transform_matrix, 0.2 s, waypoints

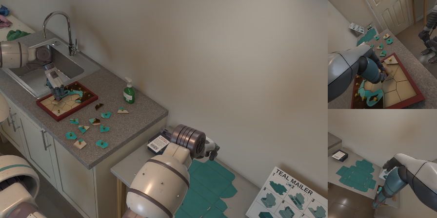R 605 -571 1355, 0 0 -100, 100 0 0, 119, tips 21 -14 152, 30 130 154, 6 130 155. L 611 442 993, 0 -1 -100, -9 100 -1, 0, tips 21 -44 153, 24 -71 155, 8 -54 86. Base. Camera -72 -968 2286, 57 49 -66, 71 -70 10
right matrix: 0.000 1.000 -0.003 0.605 1.000 0.000 -0.001 -0.571 -0.001 -0.003 -1.000 1.355; gripper: 0.119; thumb: 0.021 -0.014 0.152; index: 0.030 0.130 0.154; middle: 0.006 0.130 0.155
left matrix: -0.996 -0.088 0.004 0.611 -0.088 0.996 -0.009 0.442 -0.003 -0.009 -1.000 0.993; gripper: 0.000; thumb: 0.021 -0.044 0.153; index: 0.024 -0.071 0.155; middle: 0.008 -0.054 0.086
base: 0.000 0.000 0.000

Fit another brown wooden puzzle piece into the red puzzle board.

right matrix: 0.000 1.000 -0.002 0.606 1.000 0.000 0.000 -0.571 0.000 -0.002 -1.000 1.355
left matrix: -0.979 0.204 -0.006 0.619 0.204 0.979 0.002 0.490 0.006 0.000 -1.000 0.991; thumb: 0.022 -0.049 0.152; index: 0.025 -0.066 0.154; middle: 0.008 -0.054 0.085
